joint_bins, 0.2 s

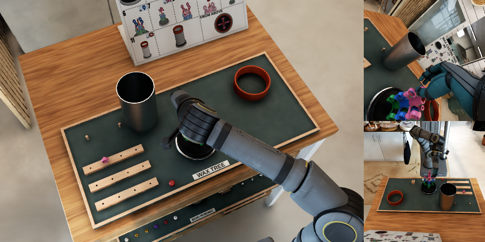R joints -101 -33 -65 97 -65 69 41, 510 26 185, 10 -18 -98, 99 -3 11, 16, tips 14 28 103, 20 56 105, 6 56 105. Torso joints 425. Base. Camera 103 209 968, 43 -19 -88, -41 -91 -1

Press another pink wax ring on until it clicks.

127 128 128 126 129 129 127 76 128 126 128 128 128 128 128 128 128 128 128 128 128
